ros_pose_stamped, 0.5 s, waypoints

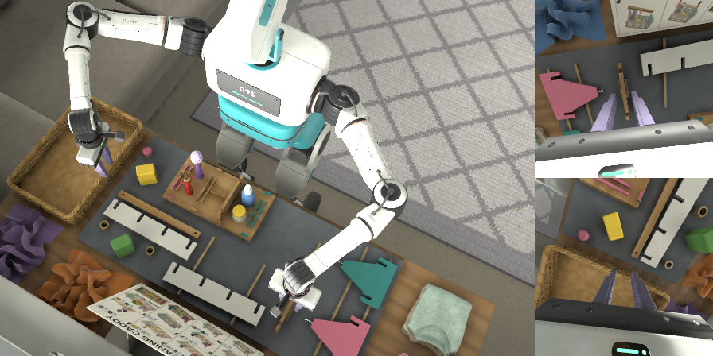R 460 -319 128, 0 0 -100, 96 29 0, 34. L 540 364 96, 0 -1 -100, 1 -100 1, 35. Base. Camera 904 443 1583, -40 -20 -89, -49 87 3
right_pose: {position: {x: 0.4601, y: -0.3190, z: 0.1279}, orientation: {x: 0.595, y: 0.804, z: -0.001, w: 0.002}}
right_gripper: {position: 0.0344}
left_pose: {position: {x: 0.5398, y: 0.3644, z: 0.0964}, orientation: {x: 1.000, y: 0.004, z: 0.001, w: 0.004}}
left_gripper: {position: 0.0349}
base: {forward: 0.0000, left: 0.0000, turn_left: 0.000}

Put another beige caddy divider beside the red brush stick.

right_pose: {position: {x: 0.4601, y: -0.3190, z: 0.1278}, orientation: {x: 0.595, y: 0.804, z: -0.001, w: 0.001}}
left_pose: {position: {x: 0.5410, y: 0.3630, z: 0.0523}, orientation: {x: 1.000, y: 0.005, z: 0.003, w: 0.002}}
base: {forward: -0.0001, left: 0.0000, turn_left: 0.000}
